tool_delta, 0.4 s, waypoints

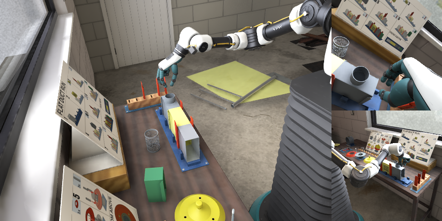R -45 563 1045, -7 99 -9, -97 -9 -23, 14, tips 15 32 124, 24 62 125, 6 62 125, -10 40 66, -21 39 59. Base. Camera 1521, -6 56 83, 99 10 0

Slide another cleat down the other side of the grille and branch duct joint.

R353529509501506497499t500500500m500500500r500500500l499500499
